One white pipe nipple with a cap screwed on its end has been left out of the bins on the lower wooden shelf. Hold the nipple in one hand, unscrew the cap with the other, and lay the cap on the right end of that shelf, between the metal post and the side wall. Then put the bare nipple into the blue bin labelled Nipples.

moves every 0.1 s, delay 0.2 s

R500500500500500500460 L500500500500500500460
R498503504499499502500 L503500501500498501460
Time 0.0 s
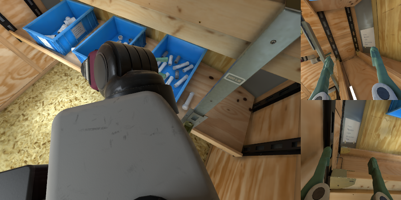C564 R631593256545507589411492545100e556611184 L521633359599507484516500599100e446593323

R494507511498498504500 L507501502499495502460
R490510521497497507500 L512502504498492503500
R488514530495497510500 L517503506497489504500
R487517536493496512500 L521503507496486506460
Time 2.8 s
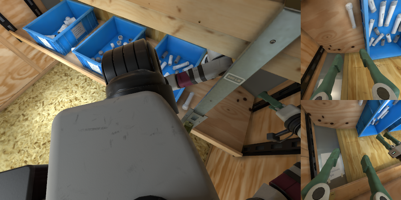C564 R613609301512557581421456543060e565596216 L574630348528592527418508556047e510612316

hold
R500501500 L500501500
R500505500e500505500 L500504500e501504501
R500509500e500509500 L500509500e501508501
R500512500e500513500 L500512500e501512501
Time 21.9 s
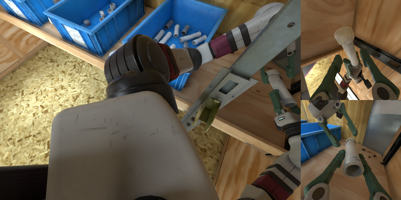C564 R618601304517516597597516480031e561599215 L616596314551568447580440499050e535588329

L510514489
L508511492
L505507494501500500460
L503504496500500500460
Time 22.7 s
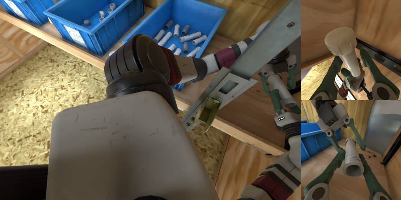C564 R618602304517516597597516480031e561599215 L622603309551568447580440499045e539591321

L500500500500500500463
hold
hold
hold
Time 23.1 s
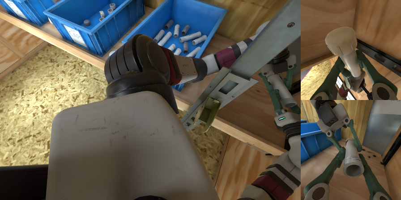C564 R618601304518516597597516480031e561599215 L622604309551568447580440499027e539591321

hold
hold
R499500500500500500529
hold
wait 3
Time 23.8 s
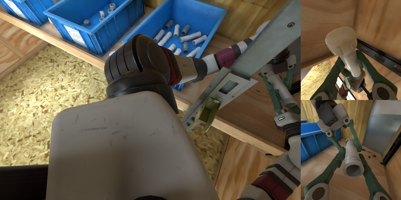C564 R618601304518516597597516480032e561599215 L622604309551568447580440499026e539591321

hold
hold
hold
R500496496
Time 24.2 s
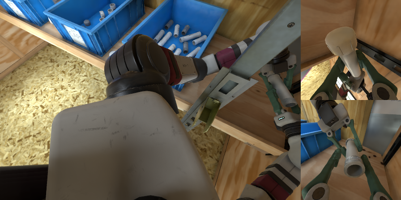C564 R618601304518516597597516480060e561599215 L622604309551568447580440499026e539591321

R500490490
R500482483
R500474477499500499500
R497469480494499499500 L500499500503504497500
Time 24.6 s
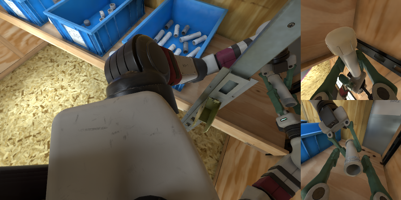C564 R618598301518516597597516480060e561601212 L622604309551568447580440499026e539591321

R494468490488499500500 L500499500507509493500
R495474499485500501500 L499500500512516487500
R498483504483501503500 L499500500518524481500
R501490505483501504500 L500500500522530477500
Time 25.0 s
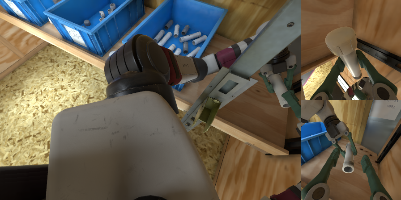C564 R616585294518528594597512478060e567597210 L622603309551568447574434487026e539591322

R503493504483500505500 L500500500525534474500
R502494503483500505500 L500499500527536472500
R501494503483501505500 L500499500528536471500
R501495502483502506500 L499499500527536472500
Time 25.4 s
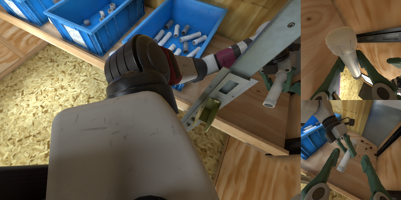C564 R617581296516555582596512473060e575585214 L622604309551568447520431430026e539591321

R500495500483502506500 L499500500527537472500
R499495499484502505500 L500500500528537471500
R498495499486502504500 L500499500527536471500
R497496499489501503500 L500499499526535473500
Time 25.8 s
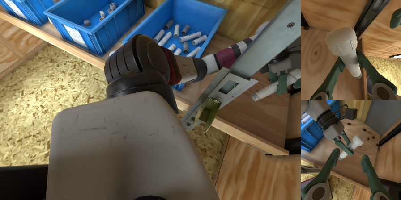C564 R617579297513573567594513468060e580570220 L622604309551568447459465416026e539591321

R498497499492501502500 L499499500525533474500
R499498499496501501500 L500499500521528478500
R499499499 L500500500516520484500
L500500499510512490500
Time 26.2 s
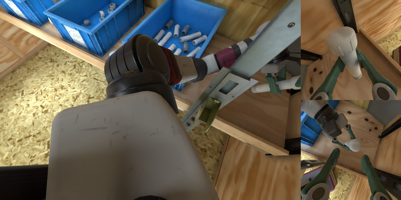C564 R617578296511583555592512464060e581562223 L622604309551568447418520446026e539591322

L500499499504505496500
hold
hold
R500505504500501501500 L499500500
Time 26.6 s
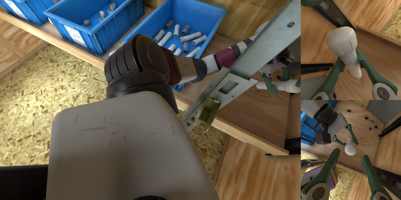C564 R616578296511583555592512463060e581562223 L622604309551568447414536463026e539591321

R501512508500502502500
R502517511500503502500
R503519512501504502500
R502517511501503501500
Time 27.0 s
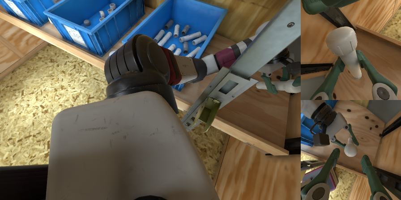C564 R617581299510583554591514462060e580562225 L622604309551568447414536463026e539591321

R501513509501503501500
R501509506 L500499500
R501506504501502501460
R501504503500501501460
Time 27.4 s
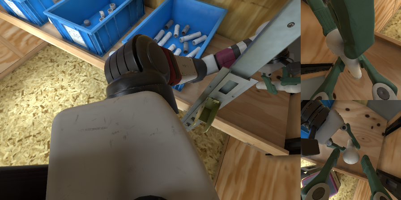C564 R618588303511583555589516457060e579562227 L622604309551568447414535463026e539591321

R500502502500500500460
hold
R500501499500500500460
R500500499500500500460
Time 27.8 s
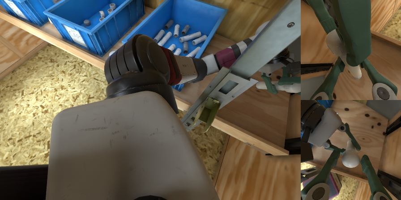C564 R618590305511583555588517457052e579561227 L622604309551568447414535463026e539591321

R500500500500500500490
R500500500500500500490
R499500500500500500490
hold
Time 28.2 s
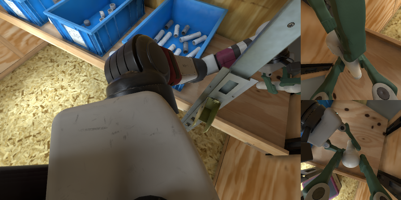C564 R618590305511583555589517457043e579561227 L622604309551568447414535463026e539591321

hold
R500500500499495496500
R500500500498488492500
R500500499498481488500
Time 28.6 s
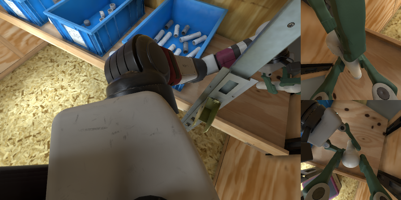C564 R618590305511583555589516458043e578562227 L622604309551568447414536463026e539591321

R500500499497474483500
R500500499495466477500
R501500499494461473500
R501500499494459471500
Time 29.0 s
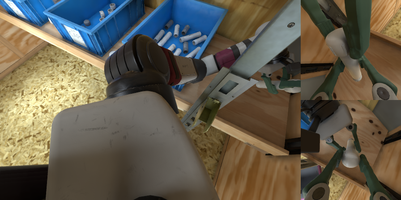C564 R618590305510583555599495489043e579561227 L622604309552568448415536462024e539592321

R500500500495458471500
R499500500495457471500
R499500499494457472500
R499500499493457473500
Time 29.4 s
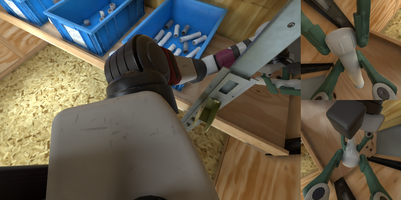C564 R618590305512582555576457548043e578563227 L622604309552568448415536462022e539592321

R499501499493457473500
R499501499492457472500
R499502498492458472500
R500502498492458472500
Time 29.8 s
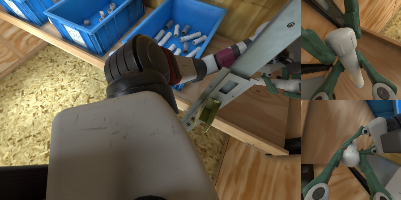C564 R618590305511582557508443582043e579562227 L622604309551568447414535462022e539591321

R500502498493459472500
R500502498493459471500
R500502498493458471500
R500502498493458472500
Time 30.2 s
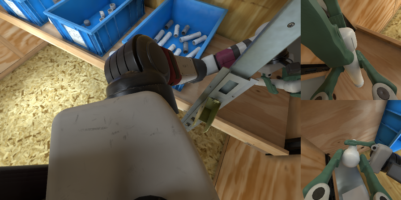C564 R618590305511582556436463567043e579562227 L622604309551568447414536463022e539592321

R501501499493459472500
R500501499494459472500
R500500500494458472500
R499500500494457472500
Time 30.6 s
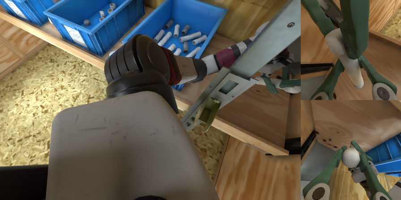C564 R618590304511583555401505513043e579562227 L622604309551568448414536462022e539591321

R499500499494457472500
R499500499494457473500
R499500499494460475500
R499500499495476485500
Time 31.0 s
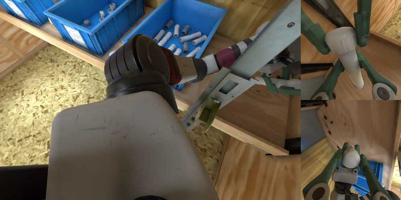C564 R618590304512582556424544452042e579563227 L622604309551568447414535462022e539591321

R499501499497492495500
hold
hold
R499501499499499501513
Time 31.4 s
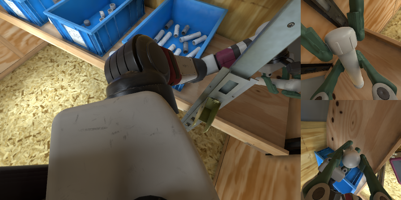C564 R618590305512582556451554431042e578563227 L622604309551568447414535462022e539591321

hold
hold
hold
hold
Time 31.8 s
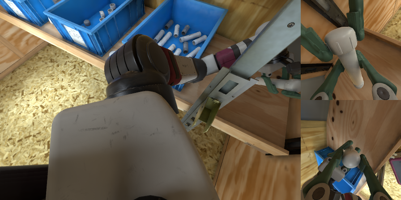C564 R618590305511582556452554431042e579562227 L622604309551568447414535462022e539591321

hold
R500499500500503502500
R500499500502518512500 L500500499499501500500
R500499499504534522500 L500500499498501499500
